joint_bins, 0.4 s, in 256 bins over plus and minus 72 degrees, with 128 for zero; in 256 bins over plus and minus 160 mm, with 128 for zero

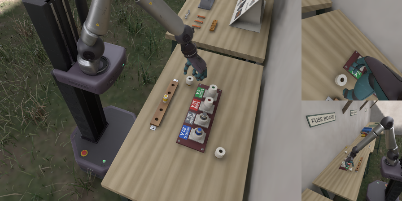R joints -22 24 -1 111 -16 22 28, 493 158 76, -21 -3 -98, 97 10 -21, 52, tips 15 13 124, 24 80 125, 6 80 126, -10 41 66, -22 39 59. Torso joints 655. Base. Camera 583 -614 848, -22 57 -79, 93 37 0

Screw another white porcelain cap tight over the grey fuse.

136 131 137 129 130 124 112 139 128 128 128 128 128 128 128 128 128 128 128 128 128 128 128 128 128 128 128
